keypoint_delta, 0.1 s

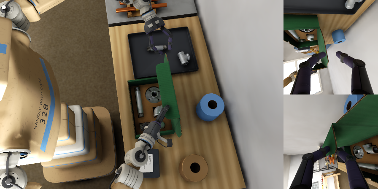R 107 937 274, 49 28 82, -12 96 -25, 0, tips 0 -9 145, 0 5 145. L 116 978 567, 45 51 -73, 89 -20 41, 27, tips 0 22 146, 0 -22 147. Base. Camera 1181, 1 94 34, 100 -1 0

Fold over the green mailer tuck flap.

R501527499503477503511485500t500521488i500474484 L500500500504499502496501498t500500500i500500500 B500500500
